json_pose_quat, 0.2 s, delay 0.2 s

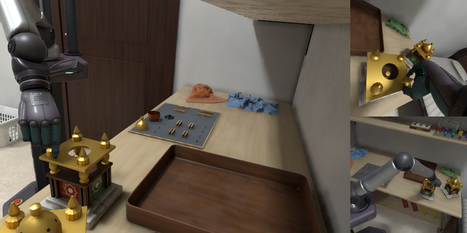R 693 -59 169, 0 0 -100, 100 -1 0, 15, tips 14 26 124, 17 68 126, 6 45 69, -10 41 62, -22 41 56. Camera 1263 -113 472, -77 52 -37, 53 84 8
{"arm": {"position": [0.693, -0.059, 0.169], "rotation": [0.001, -0.709, -0.705, 0.001], "gripper": 0.015, "thumb": [0.014, 0.026, 0.124], "index": [0.017, 0.068, 0.126], "middle": [0.006, 0.045, 0.069], "ring": [-0.010, 0.041, 0.062], "little": [-0.022, 0.041, 0.056]}}

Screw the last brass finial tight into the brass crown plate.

{"arm": {"gripper": 0.002, "thumb": [0.001, 0.037, 0.124], "index": [0.029, 0.057, 0.125], "middle": [0.006, 0.045, 0.068], "little": [-0.021, 0.041, 0.055]}}
